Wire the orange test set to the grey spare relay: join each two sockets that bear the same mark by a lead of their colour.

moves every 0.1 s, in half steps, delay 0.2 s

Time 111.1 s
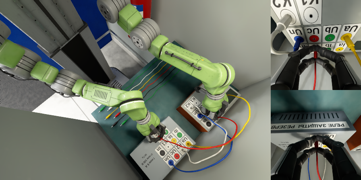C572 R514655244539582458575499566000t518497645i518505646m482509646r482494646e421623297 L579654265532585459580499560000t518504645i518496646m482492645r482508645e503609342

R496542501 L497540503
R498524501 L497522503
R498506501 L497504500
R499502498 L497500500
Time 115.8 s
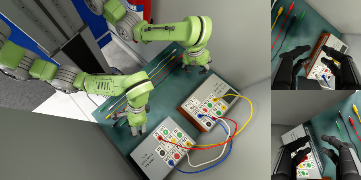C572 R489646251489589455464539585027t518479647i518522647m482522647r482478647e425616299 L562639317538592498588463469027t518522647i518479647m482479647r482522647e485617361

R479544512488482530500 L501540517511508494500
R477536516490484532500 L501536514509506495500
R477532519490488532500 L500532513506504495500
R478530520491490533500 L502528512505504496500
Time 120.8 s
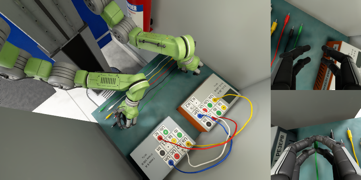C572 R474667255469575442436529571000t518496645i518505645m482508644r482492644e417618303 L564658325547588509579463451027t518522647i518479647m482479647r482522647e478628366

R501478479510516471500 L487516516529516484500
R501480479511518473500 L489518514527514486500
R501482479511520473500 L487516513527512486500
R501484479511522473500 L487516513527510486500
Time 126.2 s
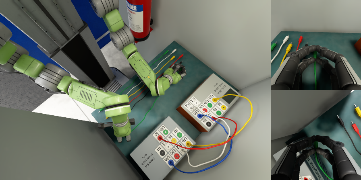C572 R476658244496593464483535592000t518496645i518505645m482508644r482492644e410615300 L558679336565547560568500427000t518504646i518495646m482491646r482507646e475634360

L498478501t500476484i500535474m500538473r500464474
L497486503t500475483i500536473m500539472r500463473
Lt500474483i500537472m500540471r500462472
Lt500474482i500538471m500541470r500461471
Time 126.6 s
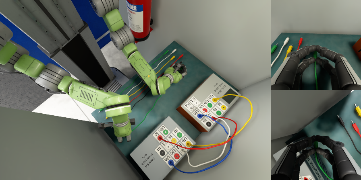C572 R476658244496593464483535592000t518496645i518505645m482508644r482492644e410615300 L558677336565548560568500426000t518504645i518495646m482492646r482507646e474634361

Lt500473482i500539470m500542469r500460470
Lt500472481i500540469m500543468r500459469
R498496501 L500492500496500498500t500472480i500540468m500543467r500458468
R498490501500500497500 L502482499487500500500t500471480i500541467m500544466r500458467
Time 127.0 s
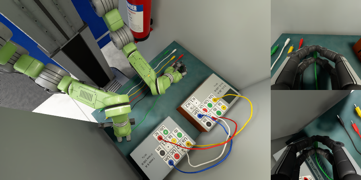C572 R476658245496593464483535592000t518496645i518505645m482508644r482492644e410615300 L558676336565547560568500426000t518504645i518495646m482492646r482507646e474634361

R500484503 L504474499478500502500t500471479i500542466m500545464r500457465
R503480503500500497500 L507464499470500504500t500470478i500543464m500545463r500456464
R504478502500502497500 L510458497465500505500t500469477i500543463m500546462r500455463
R506476501499502496500 L515454493464500506500i500544462m500547461r500455462
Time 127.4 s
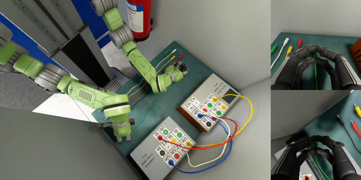C572 R476657244497593464483535592000t518496645i518505645m482508644r482492644e410614300 L558674335565551557568496426000t518504645i518495646m482492646r482507646e473634363

R508476501501502494500 L521452491465498508500t500468476i500545461m500547459r500454460
R510474502501504494500 L524452488464496509500t500468475i500545459m500548458r500454459
R511474501501504494500 L526452484465494511500t500467475i500546459m500549457r500453458
R511476501502504493500 L526452484466492512500t500467474i500546457m500549456r500452457
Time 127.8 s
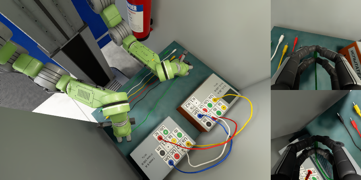C572 R478653245499593464485536592000t518496645i518505645m482508644r482492644e411613299 L561666334562566542568480430000t518504645i518495646m482492646r482507646e473632366

R513476500502506493500 L526452481468490511500t500466473i500547456m500550454r500452455
R513474500502506493500e513496494 L526454481469490512500i500548455m500550453r500451454
R513476500502506493500e515502493 L523456481469488512500t500465472i500548454m500551452r500451453
R514476501501508492500e515502493 L520458481469484512500t500465471i500548453m500551451r500450452e543474483
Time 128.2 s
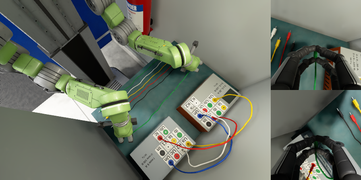C572 R481647245503594465490535593000t518496645i518505645m482508644r482492644e413611298 L567655329553581524575468441000t518503645i518495646m482492646r482507646e480628364

R514476501501508492500 L516460482470482514500e544476485
R513478500502506493500 L515464483470482514500
R512480498504506492500 L510466484472482513500
R513480500502508490500 L506470485473480511500
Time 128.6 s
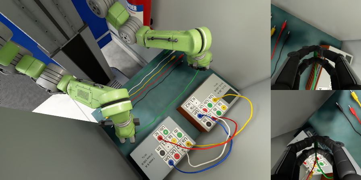C572 R484642245506594466497534594000t518496645i518505645m482508644r482492644e415610297 L572646324543590510583464458000t518503645i518495646m482492646r482507646e488622360

R513480500501510489500 L503474485473478511500
R513482500503514487500 L500476484473476511500
R513484500503516485500 L499478483475476510500
R514484499505518483500e506506495 L498480481475476510500
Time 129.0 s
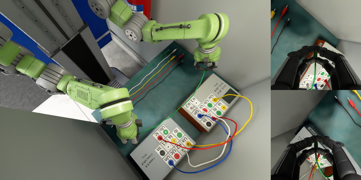C572 R488638244510594467505532594000t518496645i518505645m482508644r482492644e417608296 L574640320535594497591466478000t518503645i518495646m482492646r482507646e494617360

R516484497506518482500e508510494 L495480481476474509500
R517484499505520481500e506506495 L495480481476474509500
R517484499503522482500e505502496 L494482479475474507500
R516486500503522482500 L494482479475474507500
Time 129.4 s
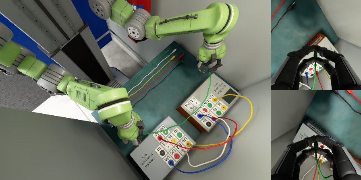C572 R491635244517593469520528594000t518496645i518505645m482508644r482492644e418609295 L574636316529594485596471502000t518503645i518495646m482492646r482507646e496613360

R518486500504522479500 L491482479477472506500
R518486500504524479500 L490482478477472506500
R518486500502524480500 L490484475477472506500
R520486499502524480500 L491484474477472503500
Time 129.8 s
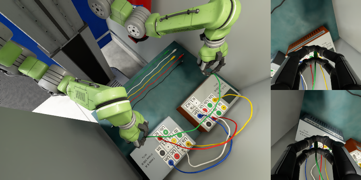C572 R495632244524592468537522590000t518496645i518505645m482508644r482492644e419609295 L573633312528593475595478522000t518503645i518495646m482492646r482507646e496611361

R523486500502524480500 L489484470477472503500
R526486500501526479500 L485484469477472503500
R537486504501524479500 L479484458478474502500
R549486509501522479500 L469486443480476501500
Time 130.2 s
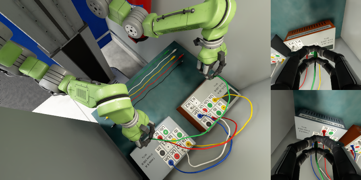C572 R501629243531588464557512581000t518496645i518505645m482508644r482492644e419609295 L571629305531588465587488548000t518503645i518495646m482492646r482507646e493612361

R565486522500520482500 L456486430483480501500
R575490542500516487500 L445490426488486502500
R570492551501508492500 L446492436493492501500
R549494545 L455494457
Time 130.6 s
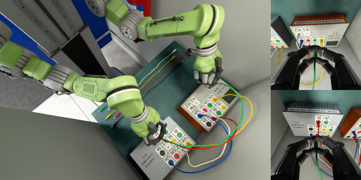C572 R510627245537584460570504571000t518496645i518505645m482508644r482492644e424609296 L566627295537584459578496562000t518503645i518495646m482492646r482507646e489613359

R525496531500500497500 L470496478
R507498515 L484498493
hold
R497498500
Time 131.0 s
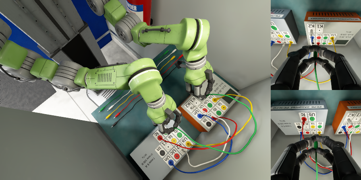C572 R524625254538582458574500567000t518496645i518505645m482508644r482492644e431606298 L556625283538582458575499567000t518503645i518495646m482492646r482507646e485614356

hold
R500498500 L503498500500498500500
R506500495 L518498493
R515498490501500502500 L537498485500496500500
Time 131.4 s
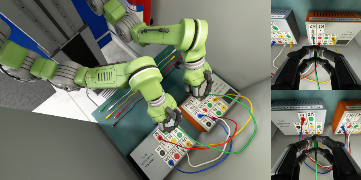C572 R524625255539582458574499567000t518496645i518505645m482508644r482492644e432607298 L555625283538582458575500566000t518503645i518495646m482492646r482507646e485614356

R523500484503500503500 L559500478501492502500
R530502480503500503500 L571502470501490502500
R534504478503500503500 L576504469501490502500
R532506479504500505500 L574506471504488502500
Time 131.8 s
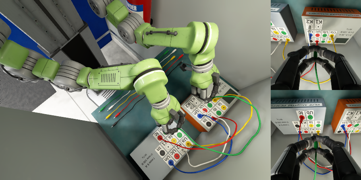C572 R527625253538583459574500567000t518496645i518505645m482508644r482492644e435605296 L563626280539583459572500569000t518503645i518495646m482492646r482507646e490611352

R527520483505500503500 L568516473504484502500
R523532484505500503500 L559528475503482503500
R514538489503500503500 L540534483
R506534495 L519532492
